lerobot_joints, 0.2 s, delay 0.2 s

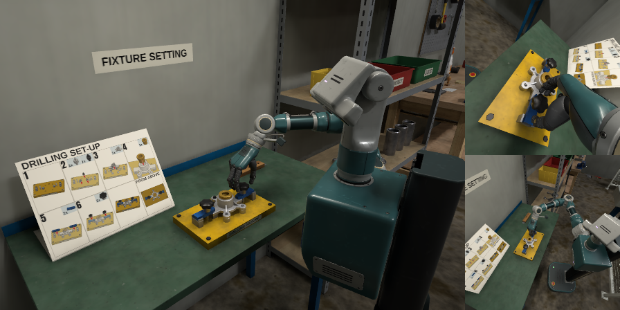R joints 113 77 -112 112 119 -60 -44, 447 -229 97, 0 -1 -100, 32 95 -1, 55, tips 15 12 124, 24 81 125, 6 82 125, -10 40 66, -22 39 60. Torso joints 622. Base. Camera -58 656 678, 48 -77 -42, -85 -53 0
{"j1.pos": 113.0, "j2.pos": 76.8, "j3.pos": -112.4, "j4.pos": 112.3, "j5.pos": 119.1, "j6.pos": -59.8, "j7.pos": -44.2, "grip.pos": 57, "thumb_x.pos": 14.7, "thumb_y.pos": 11.8, "thumb_z.pos": 123.9, "index_x.pos": 23.8, "index_y.pos": 81.5, "index_z.pos": 125.3, "middle_x.pos": 6.1, "middle_y.pos": 82.0, "middle_z.pos": 125.2, "ring_x.pos": -9.8, "ring_y.pos": 39.9, "ring_z.pos": 65.8, "little_x.pos": -21.5, "little_y.pos": 39.3, "little_z.pos": 59.6, "t1.pos": 622.4, "forward.pos": 0.0, "left.pos": 0.0, "turn_left.pos": 0.0}

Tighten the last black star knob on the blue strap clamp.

{"j1.pos": 104.0, "j2.pos": 61.2, "j3.pos": -105.3, "j4.pos": 94.1, "j5.pos": 133.2, "j6.pos": -89.1, "j7.pos": -94.9, "grip.pos": 45, "thumb_x.pos": 14.7, "thumb_y.pos": 17.8, "thumb_z.pos": 123.9, "index_x.pos": 23.8, "index_y.pos": 76.5, "index_z.pos": 125.3, "middle_x.pos": 6.1, "middle_y.pos": 77.0, "middle_z.pos": 125.2, "ring_x.pos": -9.9, "ring_y.pos": 40.0, "ring_z.pos": 66.0, "little_x.pos": -21.4, "little_y.pos": 39.5, "little_z.pos": 58.9, "t1.pos": 622.4, "forward.pos": 0.0, "left.pos": 0.0, "turn_left.pos": 0.0}
